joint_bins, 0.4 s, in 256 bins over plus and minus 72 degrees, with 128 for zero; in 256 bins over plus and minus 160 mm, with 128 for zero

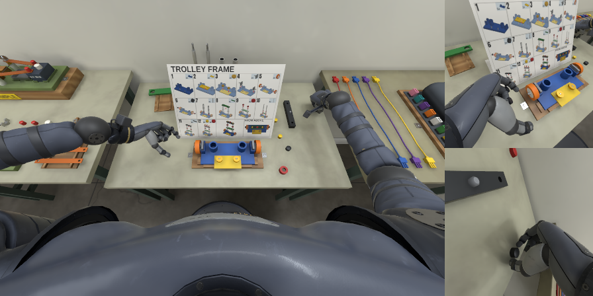R joints 30 43 -27 72 24 -47 -8, 642 -477 15, 13 -48 -87, 97 25 1, 15, tips 15 26 125, 15 68 125, 6 43 74, -10 40 66, -21 39 60. L joints 83 80 -113 129 79 -24 49, 375 180 125, -27 -58 -77, -96 23 17, 48, tips 15 -4 124, 15 -89 126, 6 -44 74, -10 -41 66, -22 -40 59. Torso joints 641. Base. Head 0 63. Camera 113 0 612, 45 0 -89, 0 -100 0

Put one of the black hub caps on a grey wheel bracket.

128 128 128 128 128 128 128 16 129 130 128 128 126 128 128 128 128 128 128 128 128 128 128 128 128 128 128 128 128 128 126 128 128 128 128 128 128 128 128 128 128 128 128 128 128 128 128 128 128 128 128 128
